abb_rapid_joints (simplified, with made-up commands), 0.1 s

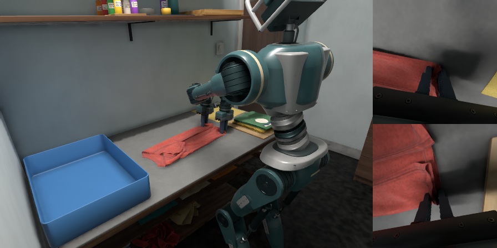R joints 61 25 -90 101 65 -79 68, 382 -40 15, -2 9 -100, 15 -98 -9, 16. L joints 67 -6 -84 45 -115 84 61, 526 -17 15, -2 10 -99, 15 -98 -10, 16. Torso joints 410. Base. Camera -466 784 570, 76 -51 -40, -57 -82 -4
T_ROB_R: MoveAbsJ [61.1,25.4,-89.5,100.7,64.5,-78.6,67.8], v10, fine, tool0;
T_ROB_R: g_MoveTo 16.3;
T_ROB_L: MoveAbsJ [66.7,-5.5,-84.3,44.7,-114.9,84.4,60.5], v10, fine, tool0;
T_ROB_L: g_MoveTo 16.1;
Set_torso [409.7];
Set_base [0.0,0.0,0.0];

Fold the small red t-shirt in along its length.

T_ROB_R: MoveAbsJ [60.5,25.9,-89.2,100.6,64.7,-77.5,67.1], v30, fine, tool0;
T_ROB_R: g_MoveTo 11.3;
T_ROB_L: MoveAbsJ [66.5,-5.7,-84.8,44.4,-115.1,84.4,60.6], v30, fine, tool0;
T_ROB_L: g_MoveTo 11.1;
